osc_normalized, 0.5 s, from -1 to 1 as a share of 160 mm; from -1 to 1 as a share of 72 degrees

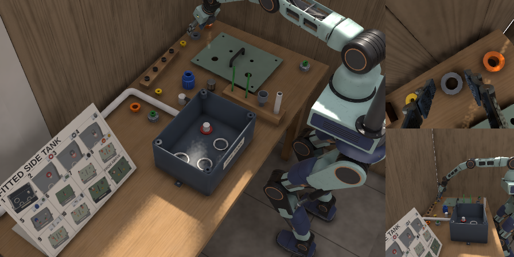R 801 -230 53, 45 -14 -88, -29 -96 1, 60. Base. Camera -113 1114 1324, 36 -52 -78, -82 -57 -1

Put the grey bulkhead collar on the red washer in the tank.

[-0.001, 0.006, -0.154, 0.000, 0.000, 0.000, 0.14, 0.000, 0.000, 0.000]
